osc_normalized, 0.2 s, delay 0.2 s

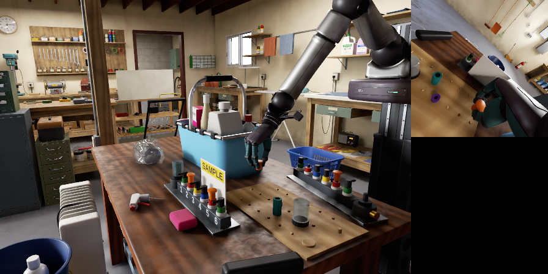R 595 -79 125, 0 0 -100, 100 3 0, 12, tips 15 30 124, 23 57 125, 6 59 125, -10 40 61, -21 40 55. Base. Camera 1165 652 435, -44 -87 -22, -89 45 -3

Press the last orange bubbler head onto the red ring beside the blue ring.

[-0.298, -0.003, 0.011, 0.002, -0.004, 0.179, 1.00, 0.000, 0.000, 0.000, 0.000, 0.000, 0.000, 0.001, -0.007, 0.001, -0.003, 0.003, -0.007, -0.001, 0.003, -0.009, 0.000, 0.000, 0.000]
